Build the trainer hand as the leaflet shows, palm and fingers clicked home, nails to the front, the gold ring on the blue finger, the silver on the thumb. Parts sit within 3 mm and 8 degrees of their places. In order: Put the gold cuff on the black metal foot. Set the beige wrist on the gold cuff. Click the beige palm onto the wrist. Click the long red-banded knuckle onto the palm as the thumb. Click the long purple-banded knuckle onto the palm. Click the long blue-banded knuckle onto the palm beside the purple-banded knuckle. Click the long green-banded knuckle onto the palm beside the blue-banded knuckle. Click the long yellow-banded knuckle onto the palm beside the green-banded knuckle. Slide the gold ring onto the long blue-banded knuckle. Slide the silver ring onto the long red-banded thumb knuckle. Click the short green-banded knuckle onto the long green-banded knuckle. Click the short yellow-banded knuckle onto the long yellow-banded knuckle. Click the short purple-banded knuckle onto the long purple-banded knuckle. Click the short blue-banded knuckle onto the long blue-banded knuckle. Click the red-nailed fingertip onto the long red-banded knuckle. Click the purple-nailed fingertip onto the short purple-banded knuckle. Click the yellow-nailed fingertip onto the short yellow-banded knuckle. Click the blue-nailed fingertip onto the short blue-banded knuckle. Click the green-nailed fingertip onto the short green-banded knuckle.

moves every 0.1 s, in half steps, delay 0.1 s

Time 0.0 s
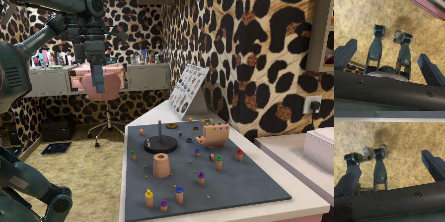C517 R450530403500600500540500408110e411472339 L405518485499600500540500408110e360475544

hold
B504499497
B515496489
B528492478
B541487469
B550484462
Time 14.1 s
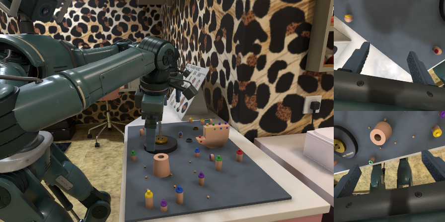C517 R490558383490596527496527404110e446524316 L502569493499600500423500436068e444506540

R507492540485486492500e543470531
R506494533485488492500e537468528
R507492526485488492500e534472528 Le500500500
R506490521485490492500e527474527 Le501494499
R505492517488492492500e520472522
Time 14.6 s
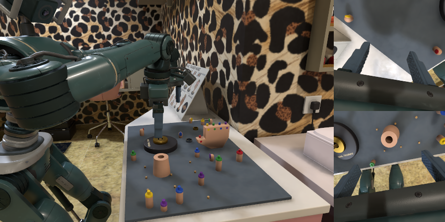C517 R492556393495599511511511401110e457517325 L502569493499600500423499436068e444506540

R505494512489494494500e515480516
R505494509490496495500e512482513
R503496506493496495500e509484513
hold
R501500501
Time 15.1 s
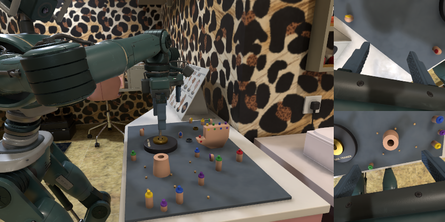C517 R494554396500600501516501401110e461511330 L502569493499600500423500436068e444506540

R503498500500500500500
R500500500
hold
hold
hold
R500526500500500500460
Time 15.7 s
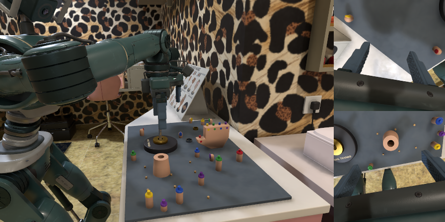C517 R494554396500600500517500401110e462511330 L502569493499600500423500436068e444506540

R501558499500500500460
R500588497499502501460
R500602497500502500465
R499586499
R499556499
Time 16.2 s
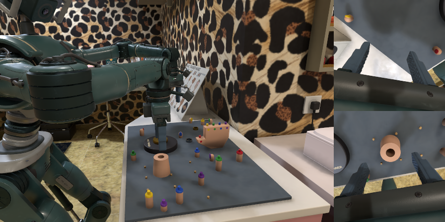C517 R494574396500600500516500401073e461518329 L502569493499600500423499436068e444506540

R500528500
hold
hold
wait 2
R500520497
R502540496
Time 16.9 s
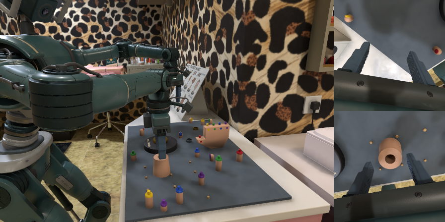C517 R494579396500600500516500401061e461521329 L502569493499600500423500436068e444506540

R500544497499500501500e501508501
R500534500499500501460
R500518500500500500460
R500506500500500500460
R500500500500500500460
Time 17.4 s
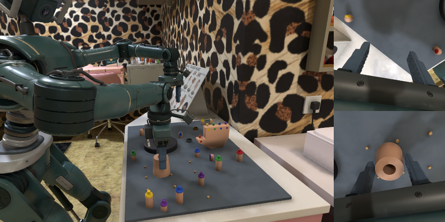C517 R494588395500600499516499401049e461524330 L502569493499600500423499436068e444506540

R500500500500500500490
R500500500500500500490
R500496500500500500490
R500476503
R500456511
R499444537
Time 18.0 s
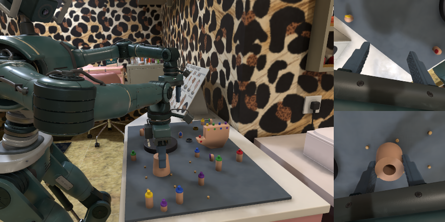C517 R494587396500600499516499401045e461523330 L502569492499600500423499436068e444506540

R496440566
R495438589
R495436600
R494432606
R494434606
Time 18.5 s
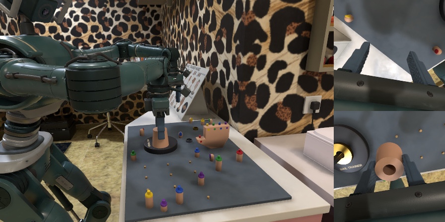C517 R493570414500600499516499401045e471518344 L502569493499600500423500436068e444506540

R496446602
R496464593
R496488569
R497506541
R499508517
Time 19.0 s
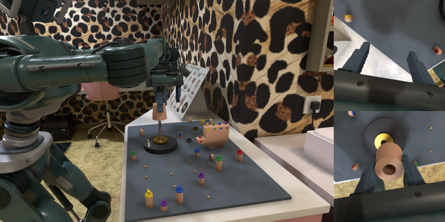C517 R492558440499600499516499401045e479512367 L502569493499600500423499436068e444506540

hold
R500500500
hold
R500502500
R500508500
R500514500e500498500
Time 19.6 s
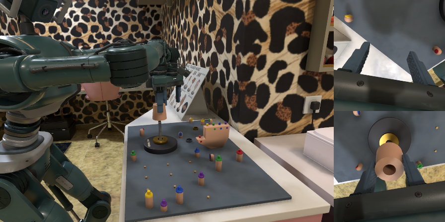C517 R492559442500600499516500401045e479513369 L502569492499600500423500436068e444506540

R500514500
R500512500
R500514500
R500512500
hold
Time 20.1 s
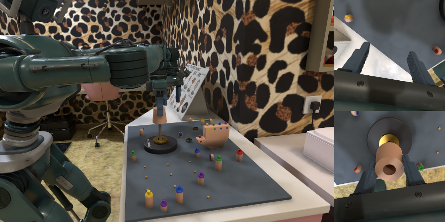C517 R492563442500600499516499401045e479513369 L502569493499600500423499436068e444506540

hold
hold
hold
R500518500
R500540500
R500556500
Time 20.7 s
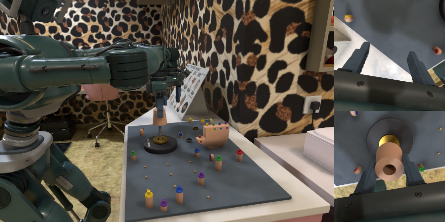C517 R492565442500600499516499401045e479514369 L502569493499600500423500436068e444506540

R500558500
R500550500
R500538500
R500522500
R499512499500500500512
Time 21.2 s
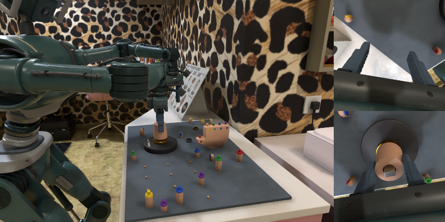C517 R492579442500600499516499401045e479521369 L502569493499600500423500436068e444506540

R500504500
hold
hold
R500494500
R500472500
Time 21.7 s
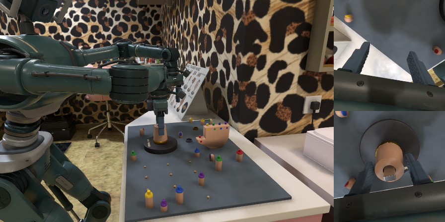C517 R492581442500600499516499401057e479522369 L502569493499600500423499436068e444506540

R500448500
R503430500
R513426499500500497500
R543448496502500493500
R575476493502500490481
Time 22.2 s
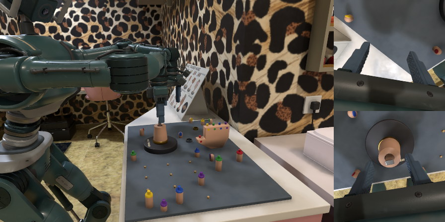C517 R494567442501600500516499401057e479515369 L502569493499600500423499436068e444506540

R606492492502500485500
R628498491502498482500
R639500489504498480500
R638502487504498480500
R625506488504498480500
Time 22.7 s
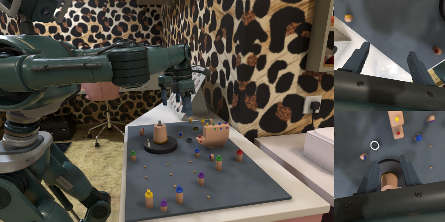C517 R522563439514599502516500401038e480513372 L502569493499600500423500436068e444506540

R604510491504498483500
R565522494500500489500
R530530497500500494500
R511522500
hold
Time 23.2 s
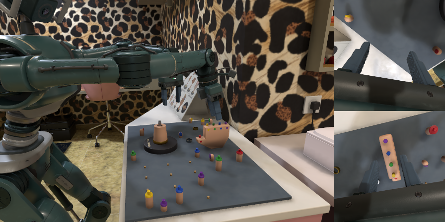C517 R545567437524597504517500402038e480516380 L502569493499600500423500436068e444506540

hold
hold
hold
hold
R500518500
R500538500
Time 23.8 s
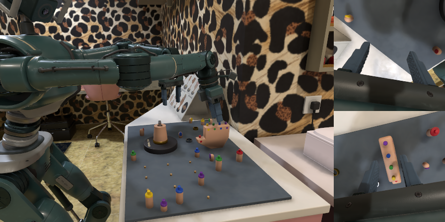C517 R545568437525597504517500402038e480516380 L502569493499600500423500436068e444506540

R500550500499500499500
R500552500
R500542500
R500528500501500499462
R499514501
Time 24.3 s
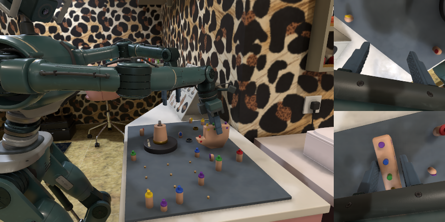C517 R545580437526597504517499402038e480522381 L502569493499600500423499436068e444506540

hold
hold
R499496499
R497478500500502500500
R492458500500508500500
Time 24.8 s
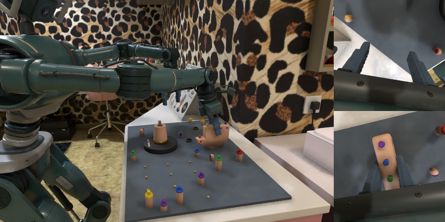C517 R545581437526596504517499402026e480523380 L502569493499600500423499436068e444506540

R469448502500528500500
R446452504501548501500
R432456506501560501500
R426460506500566500500
R425460504499568501500
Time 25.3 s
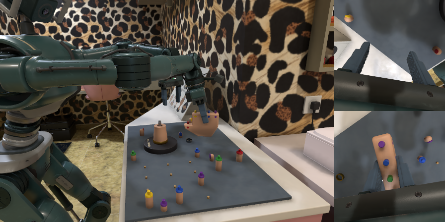C517 R533569438526596495480500402026e480516377 L502569493499600500423499436068e444506540

R423460505500566503500
R423460505501566501500
R422460504500566500500
R422460507500566500500e498466518
R420460508499568501500e492442515
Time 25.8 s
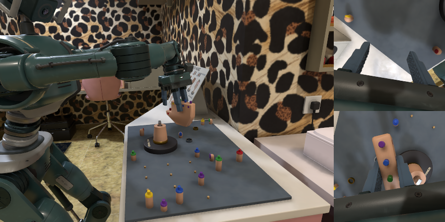C517 R512558439518596481427501432026e480511378 L502569492499600500423499436068e444506540

R419466507499568501500e488428517
R423474505500564500500e488442514
R440492506501550501500e494474508
R460506504500534503500
R479508503500518503500
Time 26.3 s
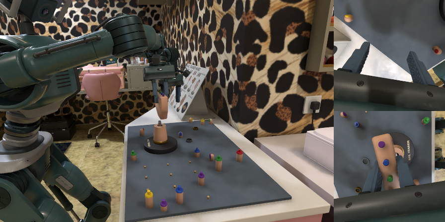C517 R494552441506596474402501480026e478497382 L502569493499600500423499436068e444506540

R493502501500506500500
hold
hold
R500506500
R500512500
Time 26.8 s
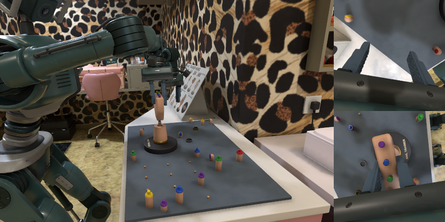C517 R492553441504596474401500485026e478498382 L502569492499600500423499436068e444506540

R500516500
R500516500
R500522500
R500530500
R500530500
